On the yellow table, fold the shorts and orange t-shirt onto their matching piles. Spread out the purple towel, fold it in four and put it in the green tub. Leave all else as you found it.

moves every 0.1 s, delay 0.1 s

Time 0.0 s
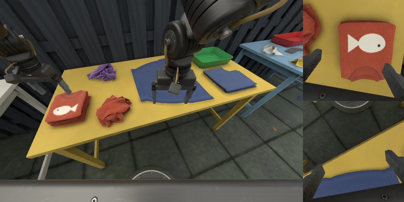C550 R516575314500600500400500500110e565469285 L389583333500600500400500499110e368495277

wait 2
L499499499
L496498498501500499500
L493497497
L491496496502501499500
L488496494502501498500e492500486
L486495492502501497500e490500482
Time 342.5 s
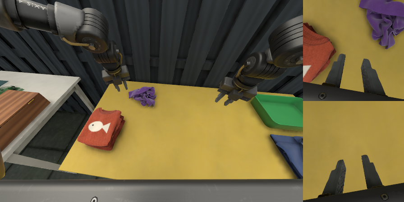C550 R582594329502599517588506454030e632510288 L459594352502598517595493529031e408501313

L497504512500488498500
L496506515499485498500
L496508517499482498500
L497511519499481498500
L497513519500481497500
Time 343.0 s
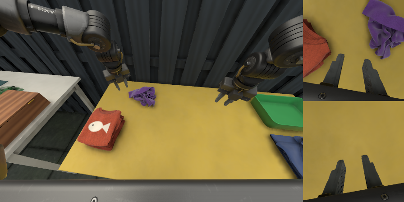C550 R582594329502599517588506454030e632510288 L458596358501599517587490549034e409504315

L497515519500481497500
L497516519499481498500
L497517519499481498500
L497518518499481498500
L498519518500481498500
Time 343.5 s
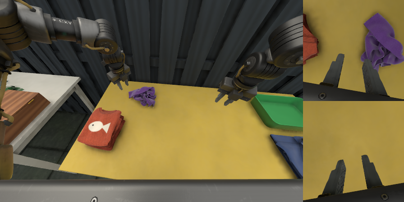C550 R582594329502599517588506454030e632510288 L457604368500599515566488574034e412513321

L498520519500481498500e511517509
L498521519499481498500
L498521518499481498500
L499523518499481497500
L499525518500482498500
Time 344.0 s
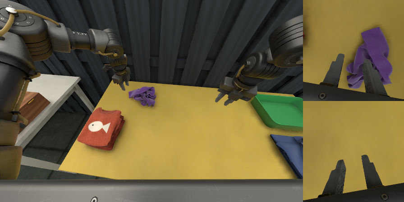C550 R582594329502599517588506454030e632509288 L456614377499599513538488592034e417522325

L499529518499482498500
L499532518499482498500
L499534518499482498500
L500534517499483498500
L500532515499485498500
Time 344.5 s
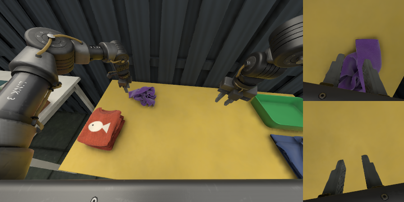C550 R582594329502599517588506454030e632509288 L455628386499599511508489599034e424536330

L500528513499487499500
L500522509499490499500
L500515506500493500500
L499508504
L500503501
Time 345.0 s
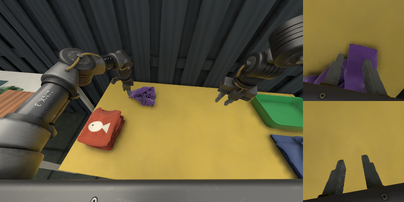C550 R582594329502599517588506454030e631509288 L455641391499600508487492599034e433549331

hold
L500499500
L500499500500499500500
hold
L500500500
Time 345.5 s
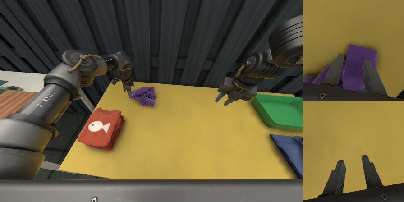C550 R582594329502599517588506454030e632509288 L455641392498600509486491599034e434550331

hold
hold
L500505501
L500510502
L500515503
L499515504
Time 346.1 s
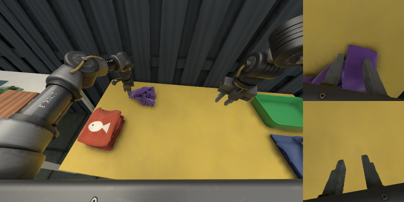C550 R582594329502599517588506454030e632509288 L455643392498600509486491599034e435552331

L500510502
L500504501
hold
hold
hold
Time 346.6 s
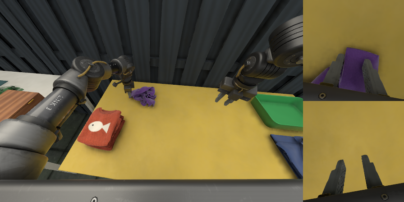C550 R582594329502599517588506454030e632509288 L455647393498600509486491599034e438556331

L500501500
L500504500
L500506499
L500506499
L500506500
L500506500
